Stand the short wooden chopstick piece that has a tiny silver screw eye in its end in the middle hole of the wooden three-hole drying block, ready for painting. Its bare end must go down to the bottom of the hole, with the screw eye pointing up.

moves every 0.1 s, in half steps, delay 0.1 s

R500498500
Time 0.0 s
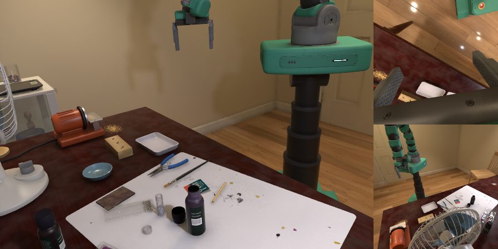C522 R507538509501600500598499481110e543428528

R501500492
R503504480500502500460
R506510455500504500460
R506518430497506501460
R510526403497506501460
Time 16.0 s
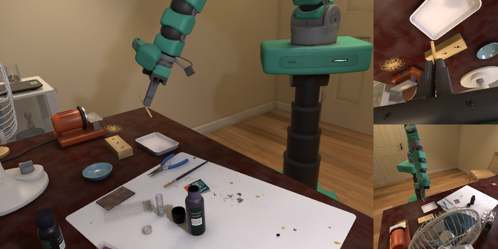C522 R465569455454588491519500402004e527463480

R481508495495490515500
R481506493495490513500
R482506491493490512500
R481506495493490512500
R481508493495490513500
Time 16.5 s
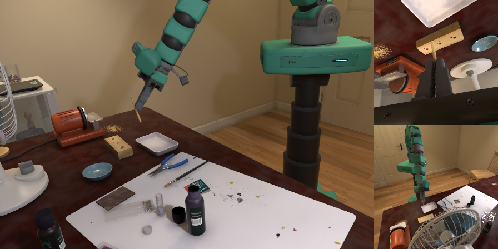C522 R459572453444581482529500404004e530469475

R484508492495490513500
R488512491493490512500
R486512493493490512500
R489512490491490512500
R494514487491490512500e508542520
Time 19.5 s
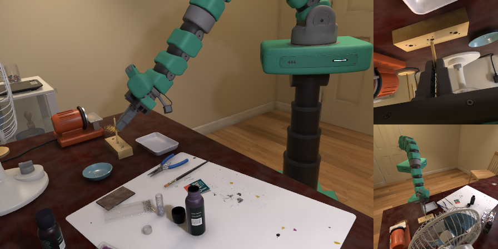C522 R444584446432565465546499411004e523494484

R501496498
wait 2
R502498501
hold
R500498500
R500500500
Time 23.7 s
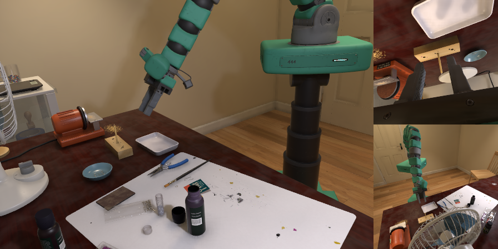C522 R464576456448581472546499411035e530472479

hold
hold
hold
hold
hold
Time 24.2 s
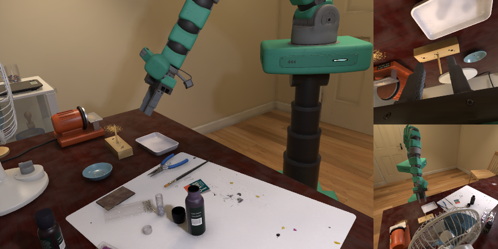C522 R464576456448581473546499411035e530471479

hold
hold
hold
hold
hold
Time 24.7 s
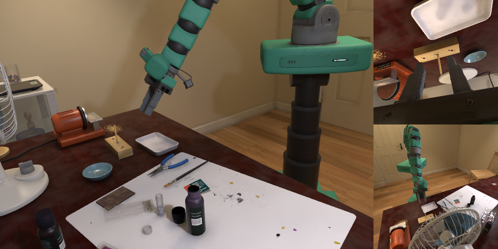C522 R464576456448581473546499411035e530471479

done
